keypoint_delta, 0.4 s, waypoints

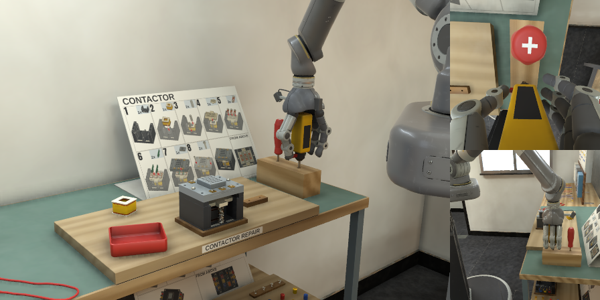R 214 347 1346, 0 100 1, 79 -1 62, 63, tips 0 -44 175, 30 43 178, 0 43 178, -30 43 178. Base. Camera 1321, 0 25 97, 100 -1 0

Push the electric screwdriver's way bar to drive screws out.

R504498502512507511525489520t500494500i500503500m500503500r500503500
